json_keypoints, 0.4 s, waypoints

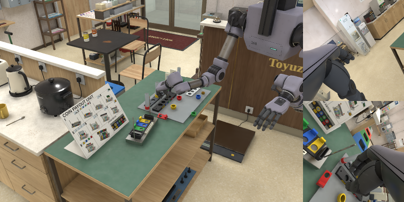R 489 -386 196, -35 -15 -92, 40 -92 0, 24, tips 15 27 125, 22 66 126, 5 66 126, -11 40 66, -27 38 59. L 470 293 367, 34 -3 -94, -94 -3 -33, 96, tips 15 12 123, 26 -105 124, 5 -106 125, -16 -106 122, -40 -102 103. Base. Camera 1447 770 1116, -50 -68 -53, -79 61 -3
{"right": {"points": [531.8, -368.2, 306.9, 480.6, -366.3, 196.2, 497.9, -406.3, 196.1], "thumb": [14.6, 27.2, 124.7], "index": [22.1, 65.8, 125.6], "middle": [5.0, 65.7, 125.8], "ring": [-11.3, 39.7, 65.7], "little": [-27.1, 38.1, 59.2]}, "left": {"points": [430.2, 297.6, 480.0, 415.8, 292.0, 347.6, 525.1, 295.0, 386.4], "thumb": [15.0, 12.0, 123.1], "index": [25.9, -105.4, 124.4], "middle": [5.0, -106.2, 125.3], "ring": [-16.1, -106.3, 121.7], "little": [-39.7, -102.0, 103.2]}, "base": [0.0, 0.0, 0.000]}

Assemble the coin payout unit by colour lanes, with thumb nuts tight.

{"right": {"points": [524.7, -367.0, 175.9, 473.7, -365.8, 65.0, 491.6, -406.2, 65.2], "thumb": [14.7, 27.3, 124.7], "index": [21.7, 65.8, 125.6], "ring": [-11.5, 39.9, 65.3], "little": [-27.2, 38.1, 59.3]}, "base": [-0.1, 0.2, 0.000]}
